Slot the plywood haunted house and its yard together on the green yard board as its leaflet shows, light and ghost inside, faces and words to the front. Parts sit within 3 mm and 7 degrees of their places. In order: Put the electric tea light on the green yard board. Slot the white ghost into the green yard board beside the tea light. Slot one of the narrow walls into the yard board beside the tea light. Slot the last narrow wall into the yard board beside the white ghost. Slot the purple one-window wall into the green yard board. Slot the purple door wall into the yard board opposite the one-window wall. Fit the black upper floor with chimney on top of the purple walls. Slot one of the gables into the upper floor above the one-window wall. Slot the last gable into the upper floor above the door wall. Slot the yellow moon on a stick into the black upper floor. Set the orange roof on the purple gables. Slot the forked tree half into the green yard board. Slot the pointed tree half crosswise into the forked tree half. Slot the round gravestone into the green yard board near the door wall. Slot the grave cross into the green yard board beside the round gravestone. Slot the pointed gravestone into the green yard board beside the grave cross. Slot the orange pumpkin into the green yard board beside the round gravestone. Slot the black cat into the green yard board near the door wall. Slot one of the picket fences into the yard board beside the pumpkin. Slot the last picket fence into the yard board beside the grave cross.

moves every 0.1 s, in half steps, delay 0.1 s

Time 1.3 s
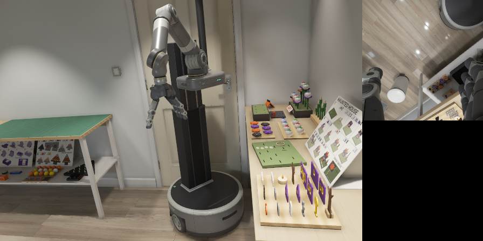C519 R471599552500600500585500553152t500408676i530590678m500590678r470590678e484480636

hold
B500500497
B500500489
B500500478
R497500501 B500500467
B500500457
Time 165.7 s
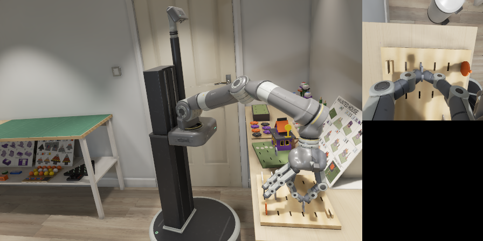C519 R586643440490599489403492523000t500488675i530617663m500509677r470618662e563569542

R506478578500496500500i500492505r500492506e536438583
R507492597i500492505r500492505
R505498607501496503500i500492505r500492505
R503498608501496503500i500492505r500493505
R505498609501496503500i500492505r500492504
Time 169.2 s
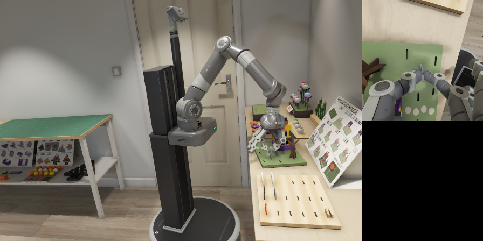C519 R593649543489599488401490508000t500488675i530598675m500509677r470598675e560531626

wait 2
R500502500t500506497m500490496
Rt500501500m500499500
Rt500498500m500501500
Rt500497500m500502500
R500500500t500496500m500503499
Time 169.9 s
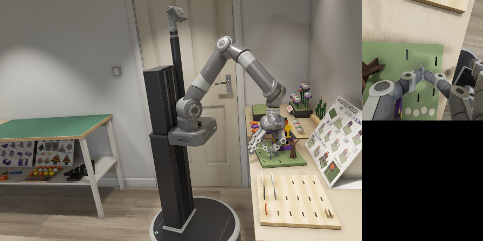C519 R593650543489599488401490508001t500487675i530598675m500511678r470598675e560531626

R500494500t500496500
R499478502i500502499m500504500r500502499
R500464504i500514492r500514492
R502456507i500516490r500516490
R502456505t500499500i500516490r500514491
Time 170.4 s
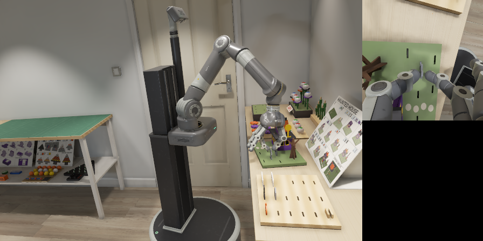C519 R593645544489599488401490508009t500482675i530601674m500515677r470602674e557529627

R501472503i500513490m500501500r500511492
Rt500499501i500511491r500511491
Ri500505495
hold
R498500495502498501500t500495500i500505496m500505500r500505496
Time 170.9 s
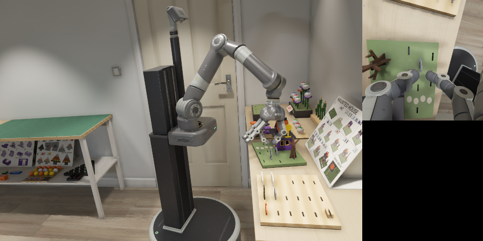C519 R593639544489599488401490508012t500481676i530618663m500516678r470620661e554527628

R493500469504486500500t500487500m500513501
R486502441505470498500t500485500m500515501
R480502419507460498500i500504496m500512500e505492431
R475502409509454499500i500503497e509498422
R477502405508452501500i500503497e506498414
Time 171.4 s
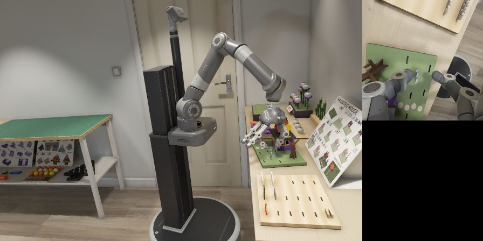C519 R589640530492599490402490483040t500467676i530622660m500531678r470625657e555526613

R475500404508452501500i500505496e504500413
R477500405508452501500
R478502403508452501500i500503497
R476502401507450503500
R473502397506450502500
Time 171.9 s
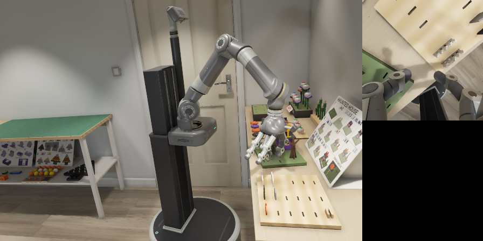C519 R583640504493600496421492440044t500466676i530625657m500533678r470625657e557529588

R476502396506450502500
R476502396507448505500
R475504398506448507500
R475504398504448506500
R478514414502456505500
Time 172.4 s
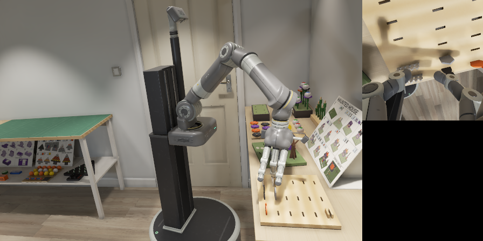C519 R577641478490599499455494411044t500466676i530625656m500533678r470625657e557537568

R483532444500472504500
R491534473499484502500
R497518490
R500502500
hold
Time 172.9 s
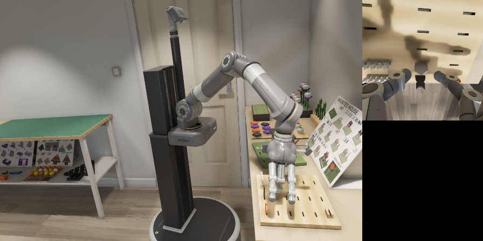C519 R572647464487599498479495402044t500466676i530625656m500533678r470625657e557545556

hold
R500500500
R500502500
R497512501
R497522503
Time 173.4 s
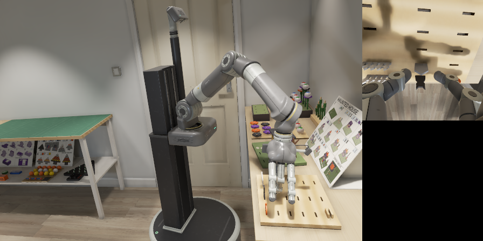C519 R572648464487599497479495402044t500466676i530625656m500533678r470625657e557545556

R497526503
R497524501
R498514499
hold
hold
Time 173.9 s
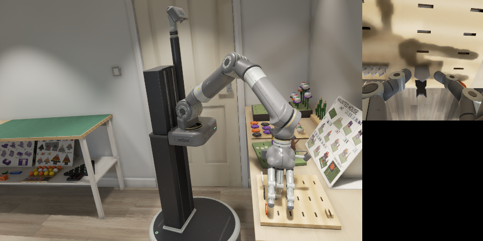C519 R572653465487599498479495402044t500466676i530625656m500533678r470625657e558546555

hold
R500504500t500506500m500495500
R499508502
hold
Rt500506500m500495500
Rt500506500m500495500
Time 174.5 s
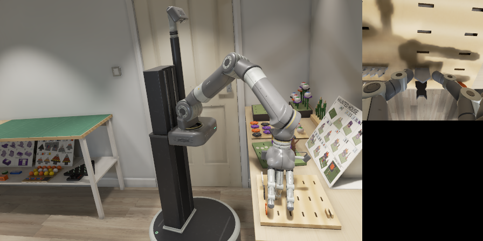C519 R572654465487599498479495402034t500471676i530625656m500528678r470625657e558547555

Rt500506500
Rt500502499m500499499
R498498499t500504498i500497503m500494498r500497503
R499490497t500506497i500493506m500489496r500493506
R500480500t500507497i500493506m500487496r500493506
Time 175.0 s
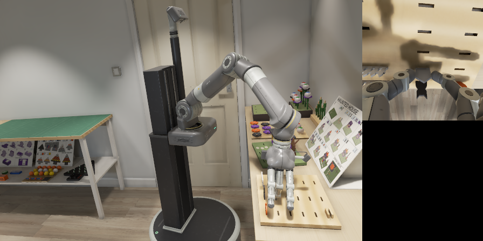C519 R571653465487599498479495402028t500474676i530624657m500526678r470624658e558546555

R500472500t500507498i500492506r500492506
R500466500i500492506r500492506
R504450501i500492506r500492506
R508440512i500492505m500489497r500492505
R522460547500498500500i500492505r500492505
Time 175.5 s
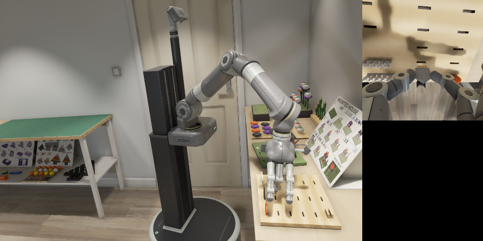C519 R572644465487599497479495402027t500475676i530613666m500525677r470613666e556543557

R536490583502494501500i500492505r500492505
R543504598502494501500i500492505r500492505
R541504600500494500500i500492505r500492504
R539504599500494500500e503470570
R541504600501494503500
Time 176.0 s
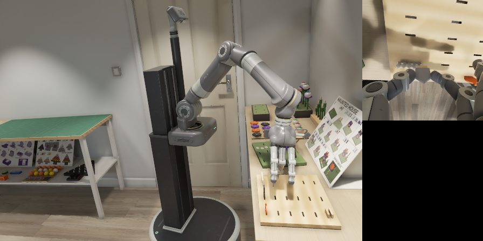C519 R582640488488599496484494402027t500475676i530600674m500525677r470599674e556532576

R542506600501494503500i500499500r500496501
R541506598502494501500
R541506598502492501500
R541506598502492501500i500498500
R541506598500494500500
